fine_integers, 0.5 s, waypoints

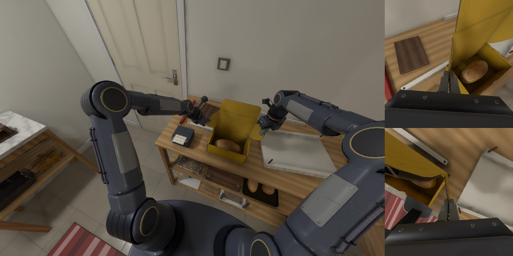R 559 -233 1063, 5 2 -100, 51 -86 1, 2. L 593 61 1049, 49 -48 -73, -71 -70 -1, 2. Base. Head 14 48. Camera 49 20 1586, 65 16 -75, 25 -97 0
55918,-23268,106272,-30256,-8320,-860,185,59296,6113,104884,24812,-10439,9925,217,0,0,0,2487,8406

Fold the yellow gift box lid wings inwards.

54434,-20349,105761,-31461,-1120,-1713,24,57046,3170,104287,27429,-4805,11645,0,0,4,6,2479,8405
